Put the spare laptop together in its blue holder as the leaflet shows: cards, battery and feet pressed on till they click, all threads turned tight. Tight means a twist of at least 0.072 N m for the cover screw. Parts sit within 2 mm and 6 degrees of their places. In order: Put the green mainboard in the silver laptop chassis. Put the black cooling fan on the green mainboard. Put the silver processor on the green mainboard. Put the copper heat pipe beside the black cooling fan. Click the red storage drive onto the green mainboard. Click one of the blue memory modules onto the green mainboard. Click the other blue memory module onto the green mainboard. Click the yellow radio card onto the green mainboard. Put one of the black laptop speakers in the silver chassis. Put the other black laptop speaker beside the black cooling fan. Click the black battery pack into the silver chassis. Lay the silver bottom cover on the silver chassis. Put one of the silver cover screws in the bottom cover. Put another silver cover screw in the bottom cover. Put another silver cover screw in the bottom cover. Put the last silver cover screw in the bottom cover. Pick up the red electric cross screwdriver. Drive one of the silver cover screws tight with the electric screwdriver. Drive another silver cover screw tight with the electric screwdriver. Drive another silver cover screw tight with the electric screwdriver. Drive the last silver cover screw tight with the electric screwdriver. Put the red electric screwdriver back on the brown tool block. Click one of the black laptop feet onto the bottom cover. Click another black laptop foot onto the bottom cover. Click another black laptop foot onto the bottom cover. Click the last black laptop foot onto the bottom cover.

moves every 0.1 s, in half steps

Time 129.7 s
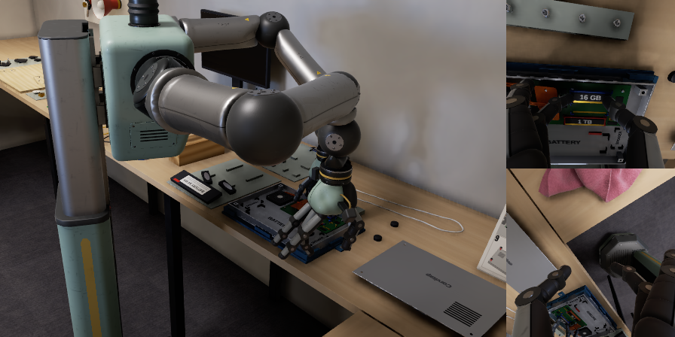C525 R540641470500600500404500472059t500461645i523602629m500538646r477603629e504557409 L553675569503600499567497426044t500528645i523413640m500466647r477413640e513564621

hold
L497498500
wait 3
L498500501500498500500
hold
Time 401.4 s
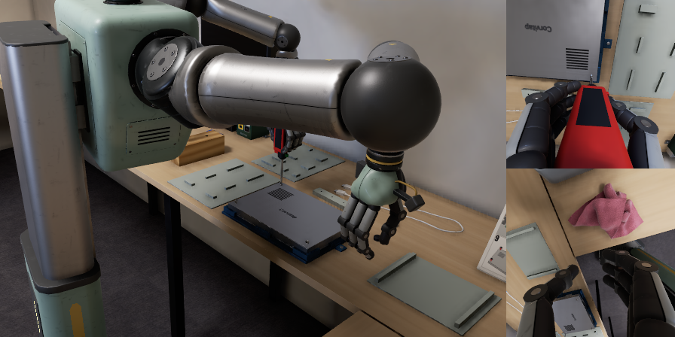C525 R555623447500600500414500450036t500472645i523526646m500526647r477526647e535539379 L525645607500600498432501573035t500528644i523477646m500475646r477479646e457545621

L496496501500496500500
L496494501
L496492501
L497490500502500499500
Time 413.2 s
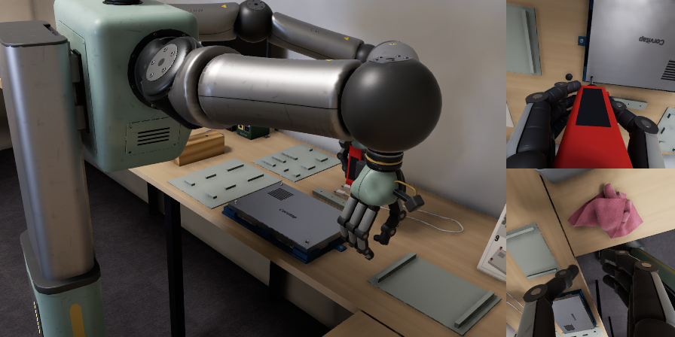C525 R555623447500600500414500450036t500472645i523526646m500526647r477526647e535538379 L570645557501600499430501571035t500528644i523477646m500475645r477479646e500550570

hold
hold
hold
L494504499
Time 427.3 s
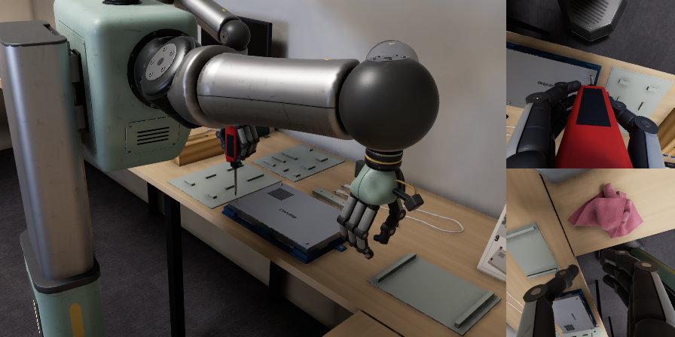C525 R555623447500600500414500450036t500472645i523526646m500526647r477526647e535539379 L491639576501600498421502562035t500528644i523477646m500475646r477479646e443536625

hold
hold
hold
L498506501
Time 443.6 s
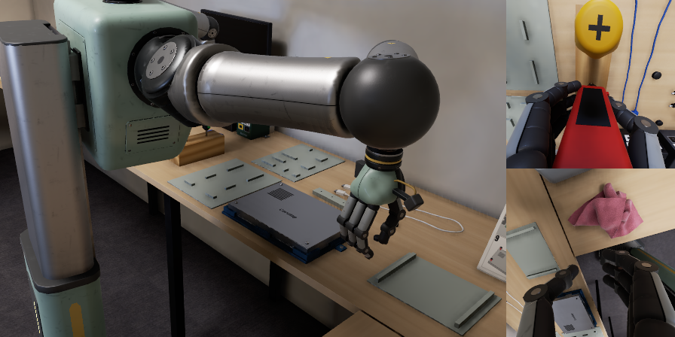C525 R555623448500600500414500450036t500472645i523526646m500526647r477526647e535538379 L462652683501600498437502578035t500528644i523477646m500475646r477478646e417550631

Lt500489497i500506499m500506499r500505499
Lt500501500i500499500m500499500r500499500
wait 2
Lt500500499i500500499m500499500r500500499
Lt500502500i500498500m500498500r500498500
Lt500507500i500491500m500493500r500491500
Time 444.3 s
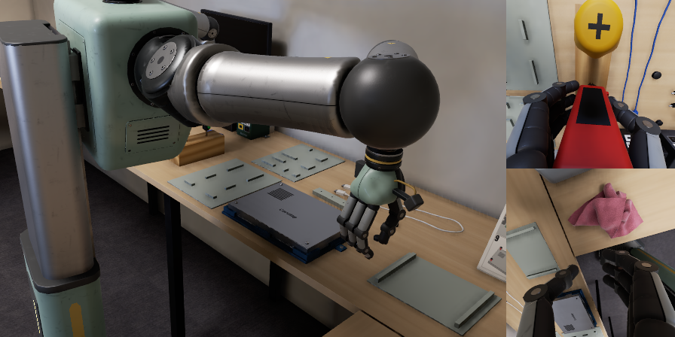C525 R555623448500600500414500450036t500472645i523526646m500526647r477526647e535538379 L462652683501600498437502578042t500531645i523474647m500472646r477475646e418550631

Lt500512500i500486500m500488500r500484500
Lt500512500i500485500m500488500r500483500
Lt500510500m500490500
Lt500505500m500495500r500494500
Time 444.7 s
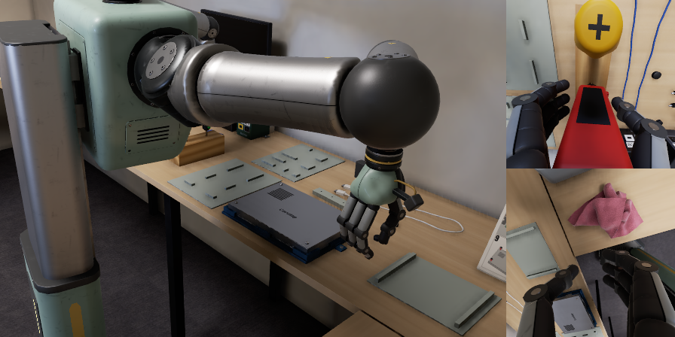C525 R555623448500600500414500450036t500472645i523526646m500526647r477526647e535538379 L462652683501600498437502578066t500543645i523459647m500459646r477459646e418550631

Lt500502500i500498500r500498500
Lm500499500
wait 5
L498494497
L498488497
L499478498
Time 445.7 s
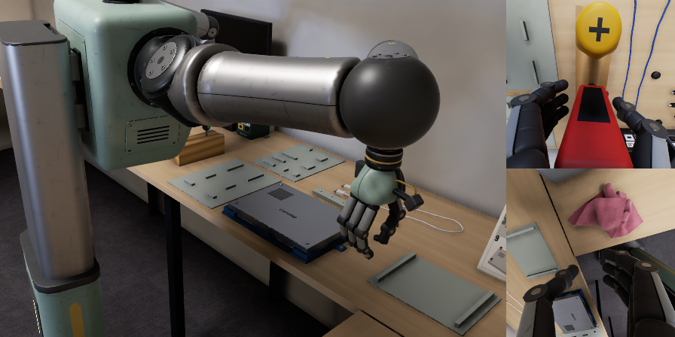C525 R555623448500600500414500450036t500472645i523526646m500526647r477526647e535538379 L462651683501600498437502578068t500543645i523458647m500458646r477458646e417550631

L499466498
L499450498
L498436497
L498432497
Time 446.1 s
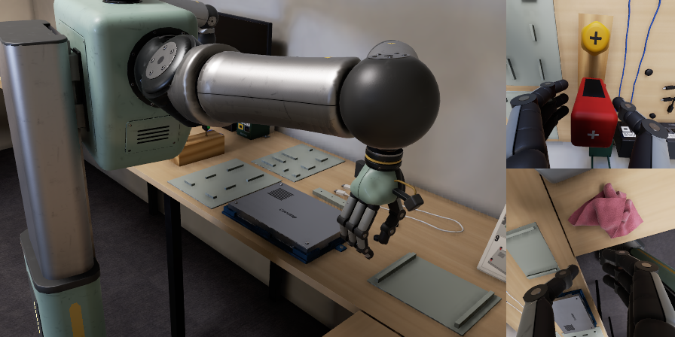C525 R555623448500600500414500450036t500472645i523526646m500526647r477526647e535538379 L462641683501600498437502578068t500543645i523458647m500458646r477458646e415546630

L498432497
L499430498
L499434498
L499446498
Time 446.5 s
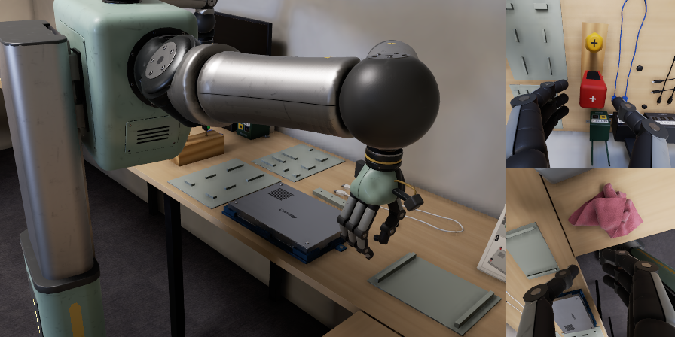C525 R555623448500600500414500450036t500472645i523526646m500526647r477526647e535538379 L462626683501600498437502578068t500543645i523458647m500458646r477458646e413541630

L498462497
L498478497
hold
hold
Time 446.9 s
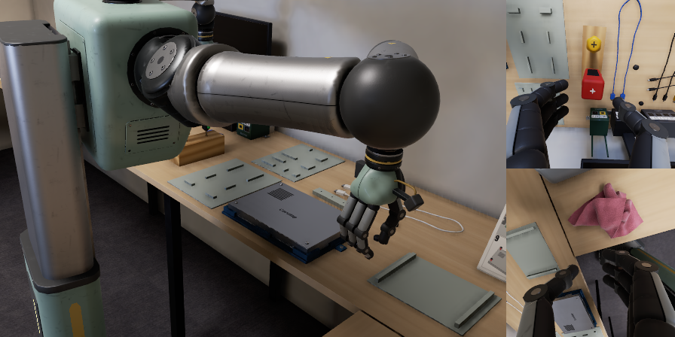C525 R555623448500600500414500450036t500472645i523526646m500526647r477526647e535538379 L461621683501600498437502578068t500543645i523458647m500458646r477458646e413539630

hold
Lt500502501i500497500m500498501r500497501
Lt500510503i500486500m500491502r500486501
Lt500519503i500461496m500480502r500464497
Lt500527500i500447485m500473500r500453490
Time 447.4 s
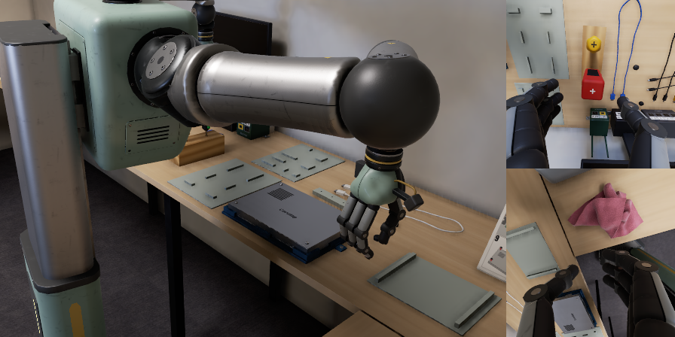C525 R555623448500600500414500450036t500472645i523526646m500526647r477526647e535538379 L461621683501600498437502578093t500555648i523434647m500445649r477436647e413539630

Lt500524498i500460487m500477498r500459486
Li500475487r500477488
Li500489492r500485489
Li500493494
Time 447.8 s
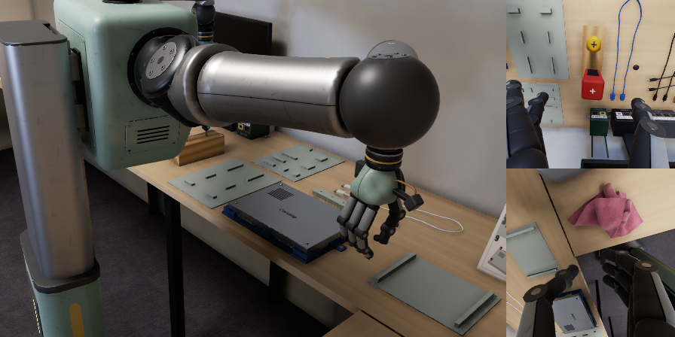C525 R555623448500600500414500450036t500472645i523526646m500526647r477526647e535538379 L461621683501600498437502578126t500574645i523401632m500427647r477401632e413539630

hold
L508488494500508500500t500497500m500503500
L520470487501522502500t500493500m500507500
L531456482503530500500t500490500m500510500
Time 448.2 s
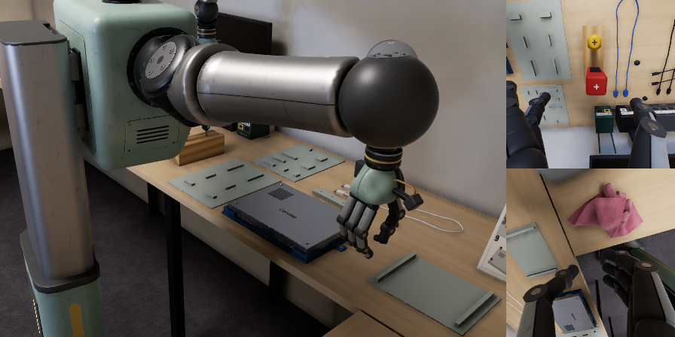C525 R555623448500600500414500450036t500472645i523526646m500526647r477526647e535538379 L465618682500600499446501584121t500570646i523398629m500432647r477397629e415537629

L532452479503532500500t500489500m500511500
L522466483501524502500t500491499m500511499
L508482491500512500500t500492499m500511499
L500496497t500494500m500511500
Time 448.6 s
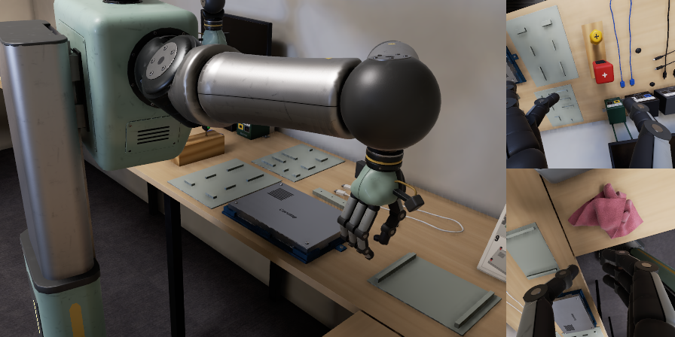C525 R555623447500600500414500450036t500472645i523526646m500526647r477526647e535538379 L469612679500600500459500591096t500560645i523397629m500446646r477397629e418531628

Lt500494500m500511500
Lt500493500m500511498
Lt500492500m500512493
Lt500491499m500511488
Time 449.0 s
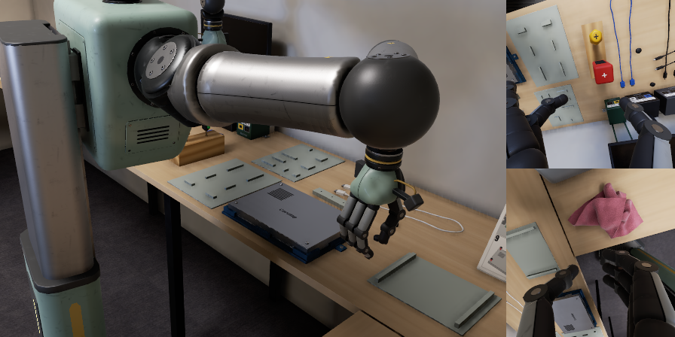C525 R555623448500600500414500450036t500472645i523526646m500526647r477526647e535538379 L469612679500600499459501591075t500553645i523397629m500460642r477397629e417531628

Lt500491499m500511486
Lt500491496m500510490
Lt500491493m500510495
Lt500491490m500503499
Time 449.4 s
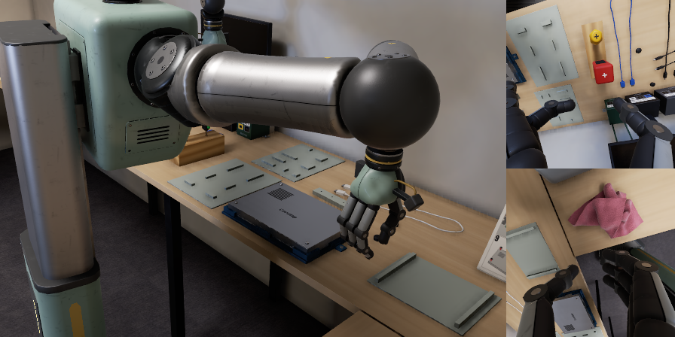C525 R555623448500600500414500450036t500472645i523526646m500526647r477526647e535538379 L469612679500600499459501591052t500542641i523397629m500472631r477397629e418531628

Lt500490487m500504500
Lt500490490m500503500
Lt500491494 B501502500
Lt500492498 B502510500
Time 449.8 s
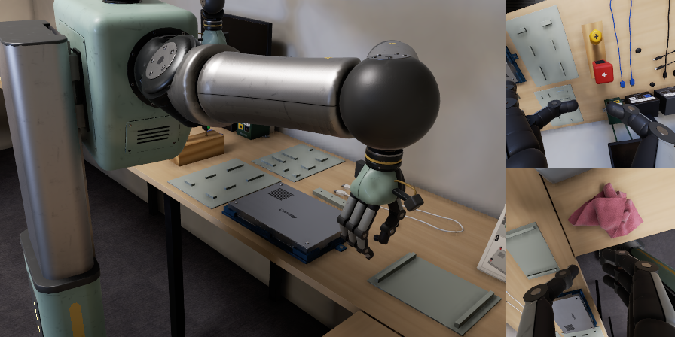C525 R555623448500600500414500450036t500472645i523526646m500526647r477526647e535538379 L469612679500600499459500591037t500530629i523397629m500476631r477397629e417531628

Lt500503504i500500501m500504499 B503522500
Lt500494499i500503503m500516493r500502502 B505535500
Lt500497499i500500501m500499500r500500499 B507545501
Lm500496501 B508554501
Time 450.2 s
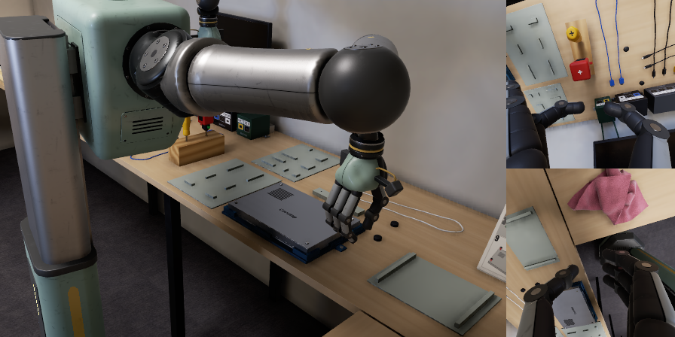C525 R549623463500600500414500450036t500472645i523526646m500526647r477526647e531538393 L462612695500600500458500591026t500527629i523399631m500482628r477399631e413531641

B509559501
Lr500496496 B510561500
Lr500496496 B510561500
Lr500496496 B509560501
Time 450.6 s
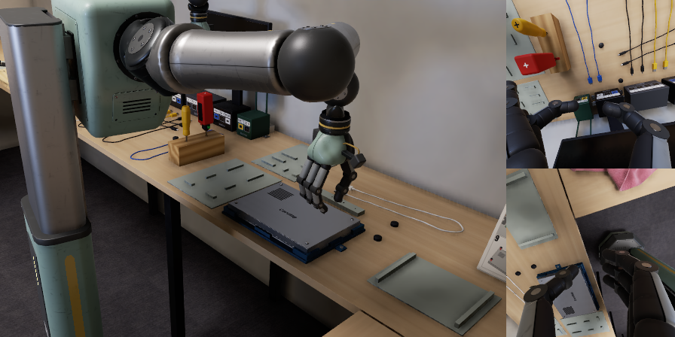C525 R539623489500600500414500450036t500472645i523526646m500526647r477526647e521538418 L452612721500600499458501591032t500526629i523398629m500476630r477401632e402531666

B508555501
B508548501
B507540500
Lr500496496 B504529501
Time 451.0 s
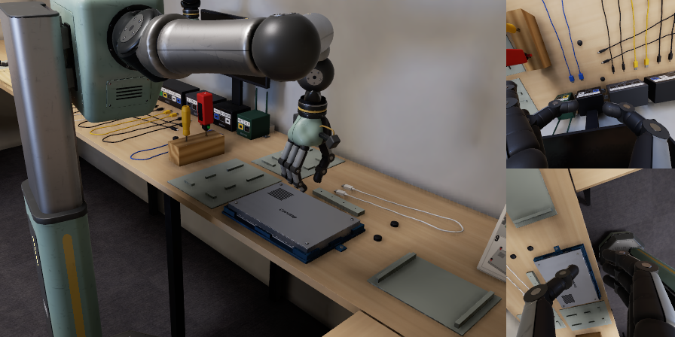C525 R531623509500600499414500449036t500472645i523526646m500526647r477526647e513538438 L444613741500600499458501591032t500526629i523398629m500476630r477401633e394531687

B502517500
hold
Lr500496496
hold
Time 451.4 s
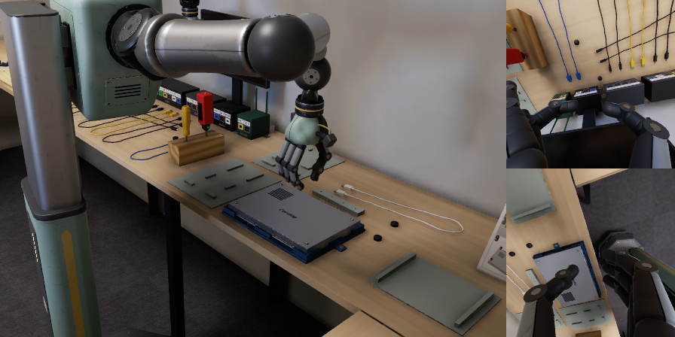C525 R531623510500600500414500449036t500472645i523526646m500526647r477526647e511539442 L443611741500600499458500591032t500526628i523398629m500476630r477402633e392531691

hold
hold
Lr500496496
hold
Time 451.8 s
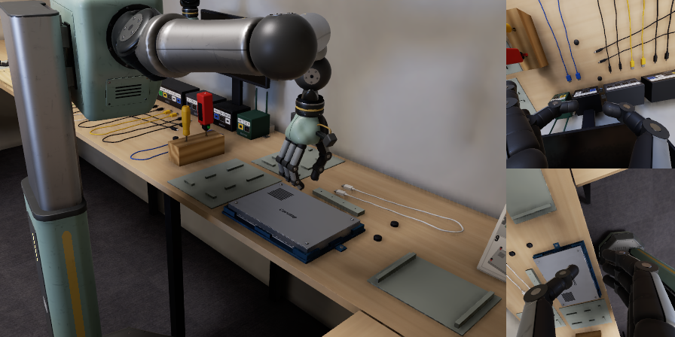C525 R531623511500600500414500449036t500472645i523526646m500526647r477526647e511538442 L443612742500600499458501591032t500526628i523398629m500476630r477402633e392531691

hold
hold
Lr500496496
L496504495500504500500
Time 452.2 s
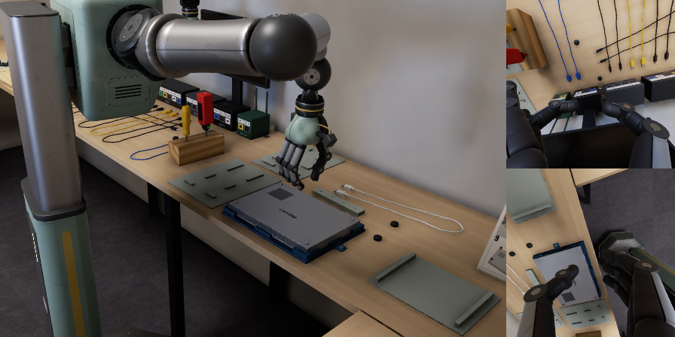C525 R531623511500600500414500449036t500472645i523526646m500526647r477526647e511538442 L443612742500600499458501591032t500526628i523398629m500476630r477402633e392531691

L492524489500518500500r500494494
L486548478500536500500
L481572467502556499500
L477590460502570499500r500496496
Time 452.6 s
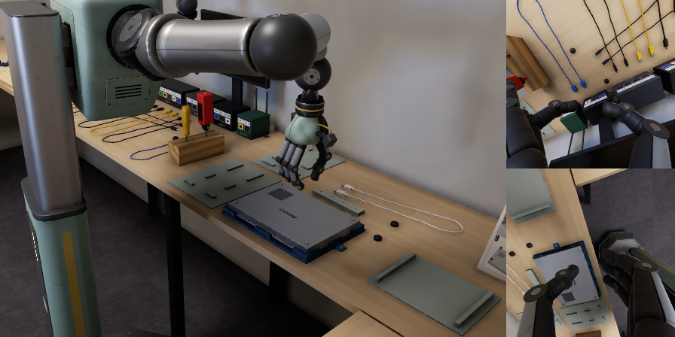C525 R531623511500600500414500449036t500472645i523526646m500526647r477526647e511538442 L440625737500600500490500599032t500526628i523398629m500476630r477401632e386535691

L475596456500574500500
L477596455500574500500e467544502
L478594457502572499500e468548501
L475596456502574499500e474548499
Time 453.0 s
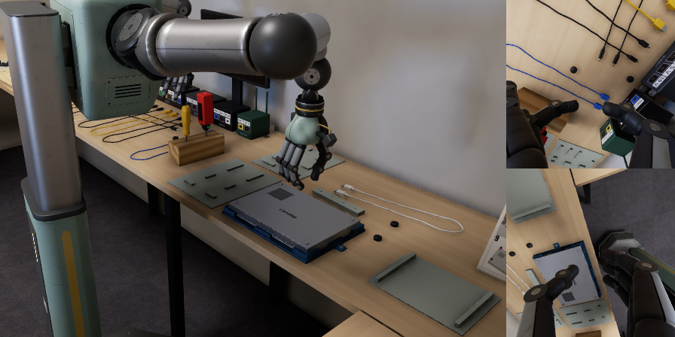C525 R531623511500600500414500449036t500472645i523526646m500526647r477526647e511538442 L435646727499600500544500590032t500526628i523398629m500476630r477402633e378545692

L475594456502574499500r500496496e479546498
Re502496503 L473596458500576500500e483542498
L475596456500576500500e493538498
L477592460502572499500e500528500
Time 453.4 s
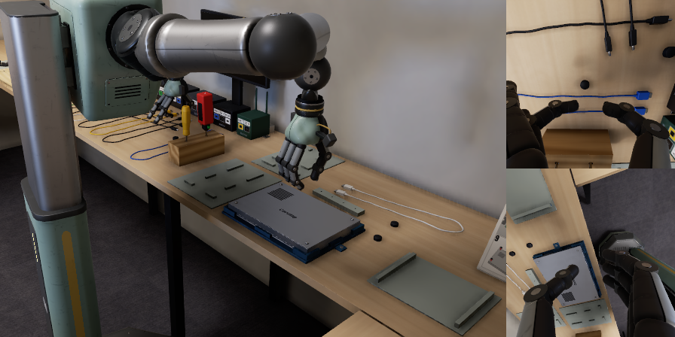C525 R531623511500600500414500449036t500472645i523526646m500526647r477526647e511538442 L430668718499600500585501552032t500526628i523398629m500476630r477402633e374554691

L482572466500556497500r500496496e499520498
L488546477500538497500e500522500
L490522487500520500500
hold
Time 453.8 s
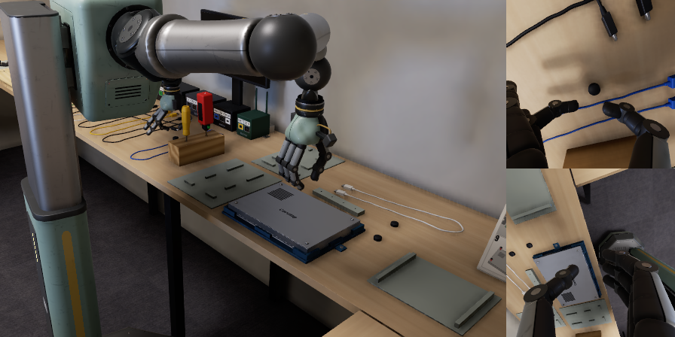C525 R531623511500600500414500449036t500472645i523526646m500526647r477526647e511538442 L428676714500600500595500530032t500526628i523398629m500476630r477402633e374558691

L500496500r500496496
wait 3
Lr500496496
hold
hold
L498498501
hold
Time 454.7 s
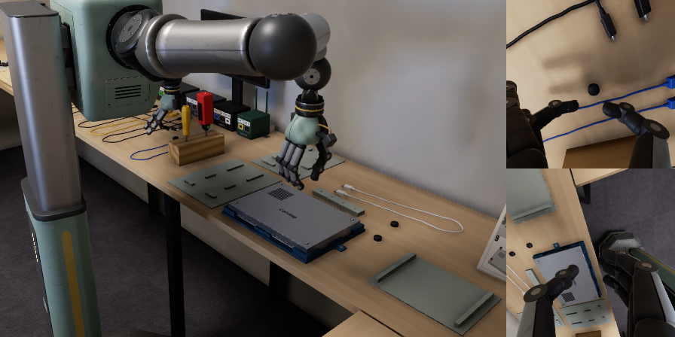C525 R531623511500600500414500449036t500472645i523526646m500526647r477526647e511538442 L428676715500600500595500530032t500526628i523398629m500476630r477403634e374558691

Lr500496496
hold
L499502498
L500510500
L500522503
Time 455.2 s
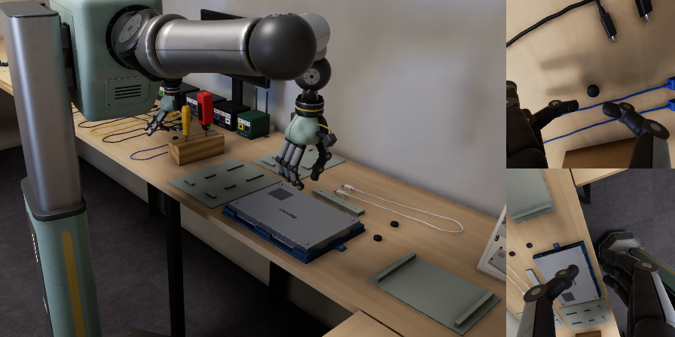C525 R531623511500600500414500449036t500472645i523526646m500526647r477526647e511538442 L428678715500600500595500530032t500526628i523398629m500476630r477403634e375558691

L499530506r500496497
L500532507
L500526503
L498516501r500496496
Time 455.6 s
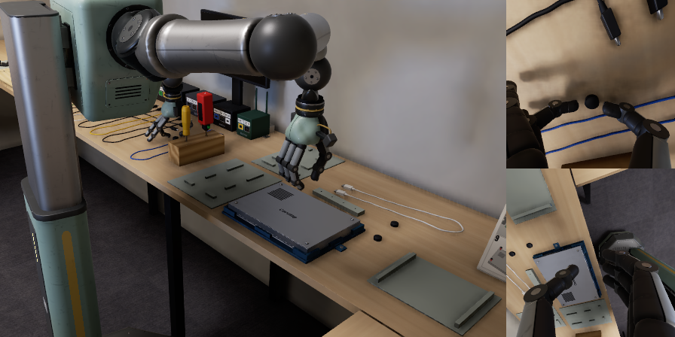C525 R531623511500600500414500449036t500472645i523526646m500526647r477526647e511538442 L428685716500600500595500530032t500526628i523398629m500476630r477401632e379561692

L499510498
L499504498r500496497
hold
hold
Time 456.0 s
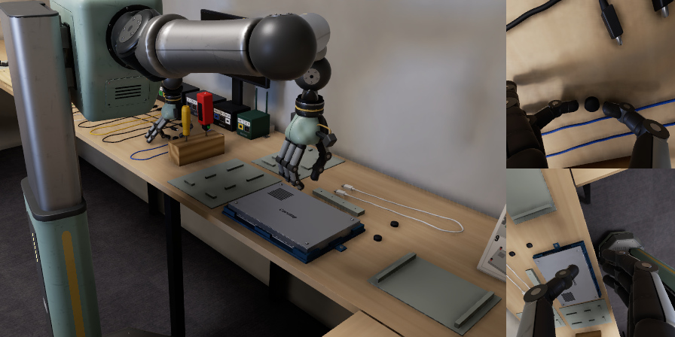C525 R531623511500600500414500449036t500472645i523526646m500526647r477526647e511538442 L428686716500600500595500530032t500526628i523398629m500476630r477398630e380561692

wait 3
Lt500498500m500502500
Lt500495500m500505500
Lm500509500
Lm500505500
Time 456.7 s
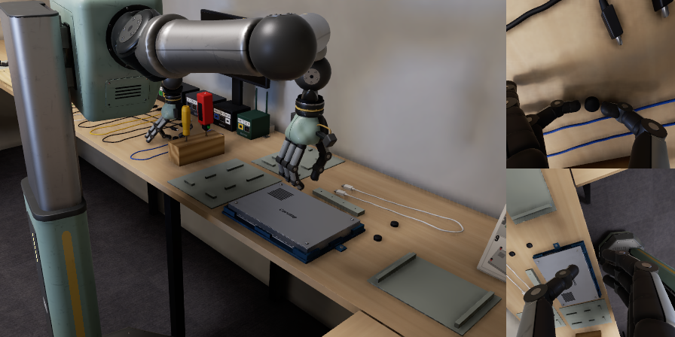C525 R531623511500600500414500449036t500472645i523526646m500526647r477526647e511538442 L428686716500600500595500530027t500523628i523398629m500479630r477397629e380561692

Lt500497500m500505500
Lm500503500
Lt500497500
Lt500496500
Lt500500499i500501501m500502499r500502501
Li500504503r500504504
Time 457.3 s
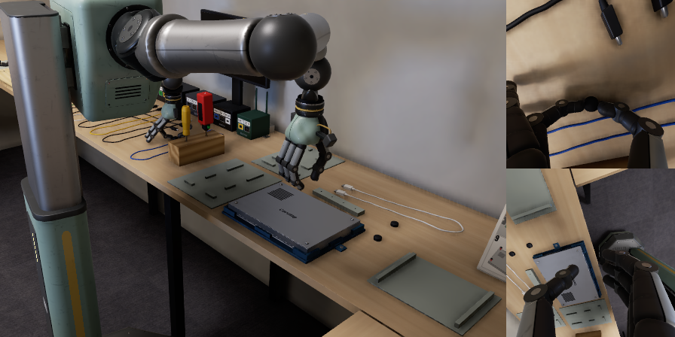C525 R531623511500600500414500449036t500472645i523526646m500526647r477526647e511538442 L428686716500600500595500530017t500519629i523398629m500484631r477397629e380561692

Lt500501499i500504504r500505504
Lt500499500i500505504m500503500
Li500504503m500502500r500504503
L499498498r500503502
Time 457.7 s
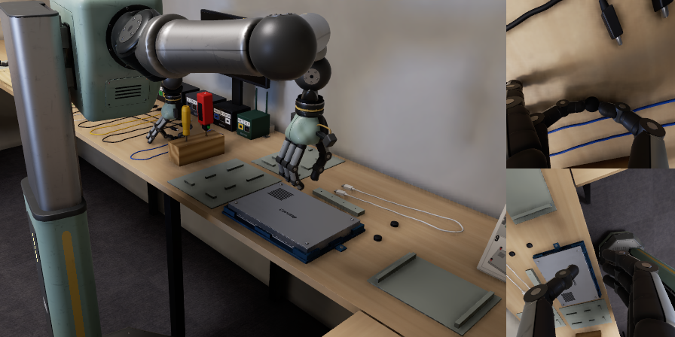C525 R531623511500600500414500449036t500472645i523526646m500526647r477526647e511538442 L428686716500600500595500530017t500520628i523402633m500485630r477402633e380561692

L499496498i500502501
L499494498i500501501m500502499
L499492498m500502499r500501501
L499490498t500498499m500502499
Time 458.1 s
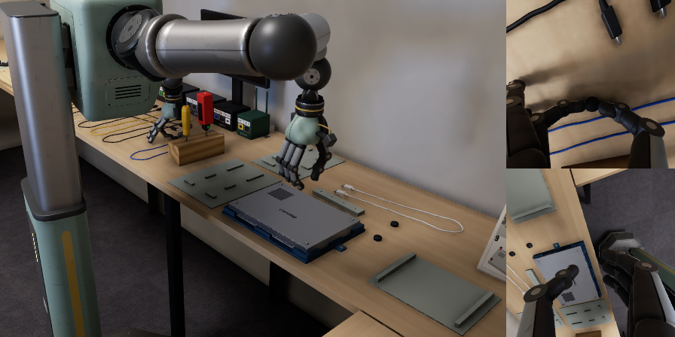C525 R531623511500600500414500449036t500472645i523526646m500526647r477526647e511538442 L428685716500600500595500530016t500520629i523405635m500486630r477405635e379561692

L499486498
L499482498
L499482498
L499488498
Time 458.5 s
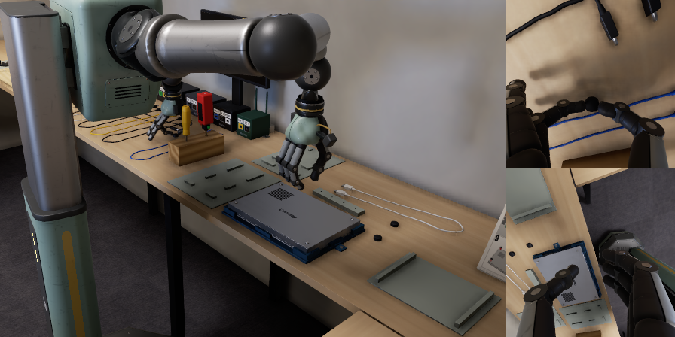C525 R531623511500600500414500449036t500472645i523526646m500526647r477526647e511538442 L428682716500600500595500530016t500519629i523405635m500486630r477405635e377560692

hold
hold
hold
hold
L499484498
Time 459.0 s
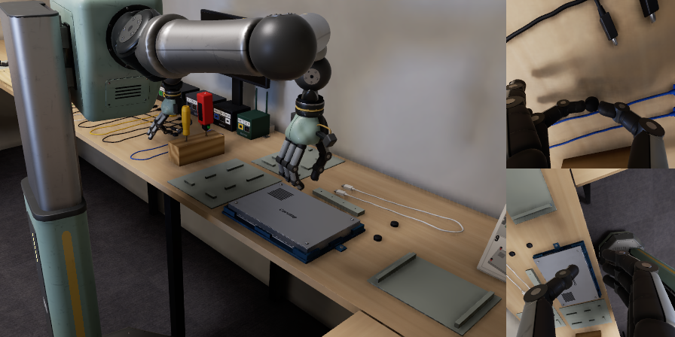C525 R531623511500600500414500449036t500472645i523526646m500526647r477526647e511538442 L428681716500600500595500530016t500519629i523405635m500486630r477405635e377560692

L499468498
L501448494
L502432486
L508418471
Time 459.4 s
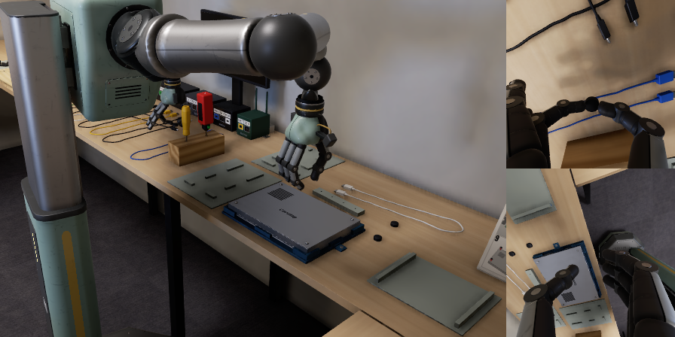C525 R531623511500600500414500449036t500472645i523526646m500526647r477526647e511538442 L429669714500600500595500530016t500519629i523405635m500486630r477405635e372557691

L517412455
L521412447
L519412446
L518412444
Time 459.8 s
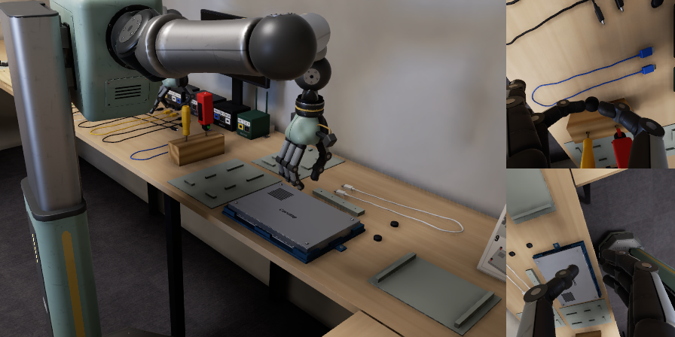C525 R531623511500600500414500449036t500472645i523526646m500526647r477526647e511538442 L433649703500600501595500530016t500519629i523405635m500486630r477405635e366553689

L518416447
L517428455
L514442462e511478502
L514450465e514468502
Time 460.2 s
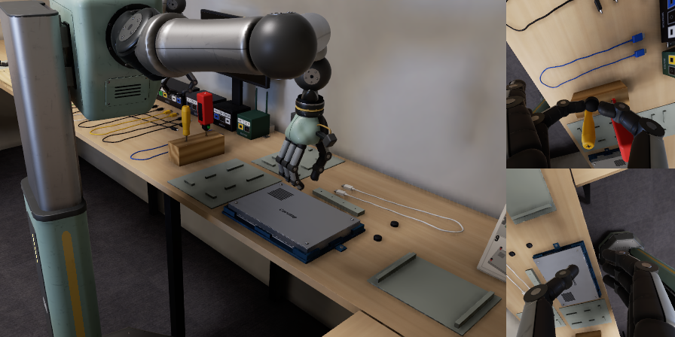C525 R531623511500600500414500449036t500472645i523526646m500526647r477526647e511538442 L436636695500600501595500530016t500519629i523405635m500486630r477405635e366550689

L520446460e522456503
L528438447e528446504
L535438434e538442504
L544450422e554444505
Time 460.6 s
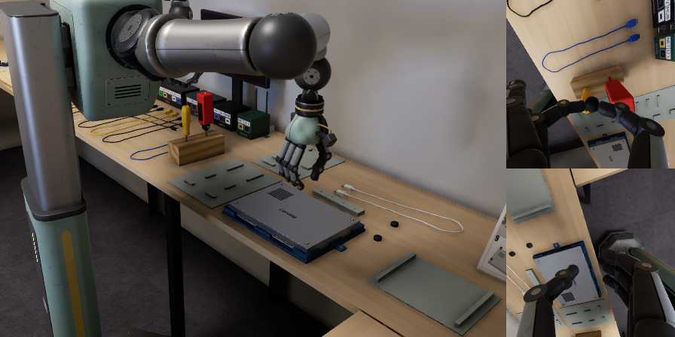C525 R531623511500600500414500449036t500472645i523526646m500526647r477526647e511538442 L444622682500600501595500530016t500519629i523405635m500486630r477405635e372539690

L548466414e568450504
L550476410e576452501
L552482409e585456497
L552482409499500498500e587458493
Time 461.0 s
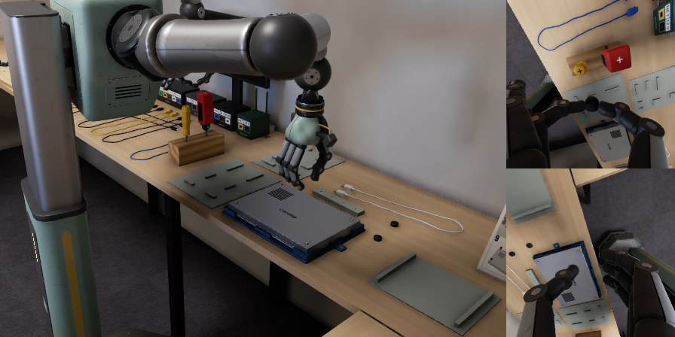C525 R531623511500600500414500449036t500472645i523526646m500526647r477526647e511538442 L455617663499600501595500530016t500519629i523405635m500486630r477405635e388528690

L550482410e586456485
L552482409e592452476
L551482407e595456470
L550486410e595466467
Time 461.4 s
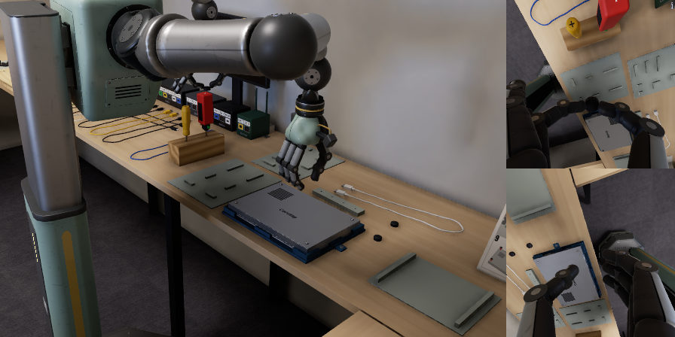C525 R531623510500600500414500449036t500472645i523526646m500526647r477526647e511538442 L466614643500600501595500531016t500519629i523405635m500486630r477405635e408518685

L548500410e595480464
L541520412e597496463
L534540415e597512463
L529556421e594526462
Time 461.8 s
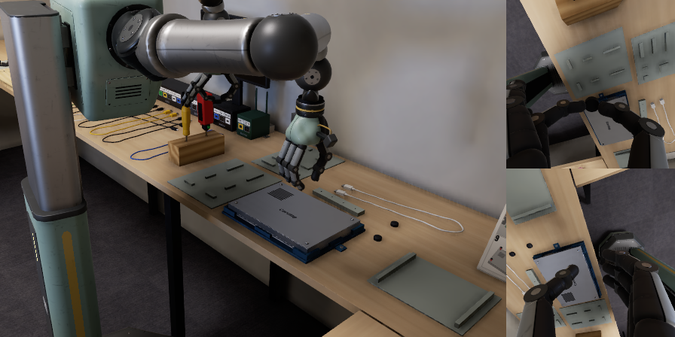C525 R531623510500600500414500449036t500472645i523526646m500526647r477526647e511538442 L476620624500600501595500531016t500519629i523405635m500486630r477405635e430516676

L523568428e590538460
L519570431e583548461
L519570431e579562461
L519572431e575564457
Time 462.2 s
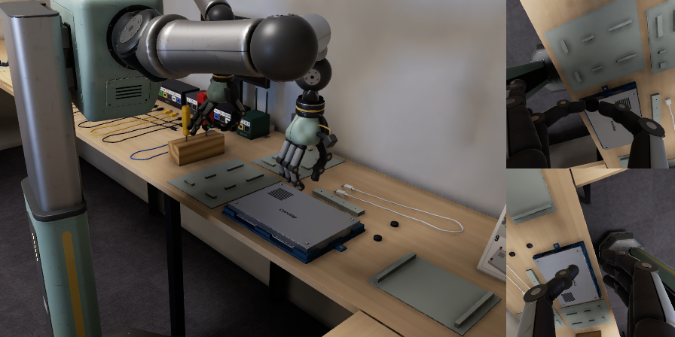C525 R531623510500600500414500449036t500472645i523526646m500526647r477526647e511538442 L481636608500600501595500531016t500519629i523405635m500486630r477405635e449527667

L519572431e571558447
L519572428
L520570430
L519572428
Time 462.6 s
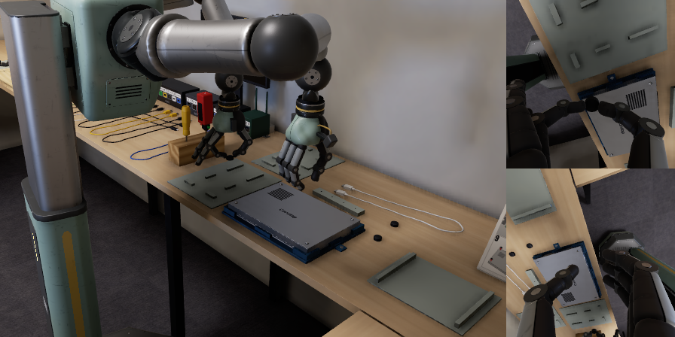C525 R531623510500600500414500449036t500472645i523526646m500526647r477526647e511538442 L486652592500600501595500530016t500519629i523405635m500486630r477405635e464540653

L519570431
L519572431
L516564438499500498500
L512550449
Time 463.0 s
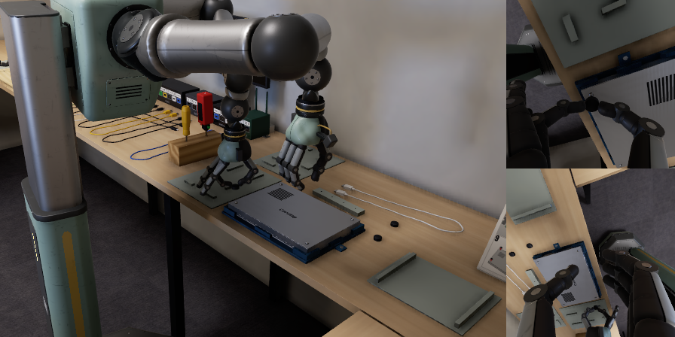C525 R531623510500600500414500449036t500472645i523526646m500526647r477526647e511538442 L490667578500600500595500530016t500519629i523405635m500486630r477405635e473554639

L507530470
L502514489
hold
hold
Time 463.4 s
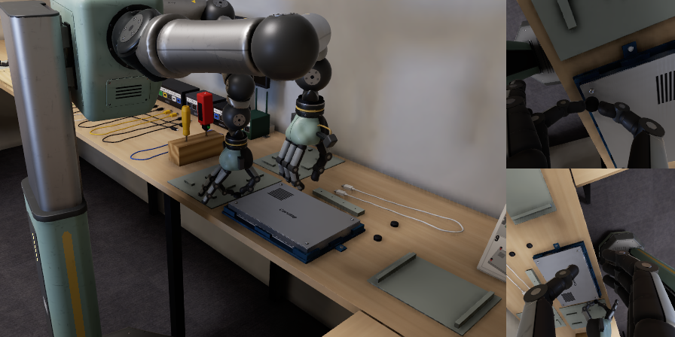C525 R531623510500600500414500449036t500472645i523526646m500526647r477526647e511538443 L491670575500600500595500530016t500519629i523405635m500486630r477405635e474557635

L497498500
hold
hold
hold
hold
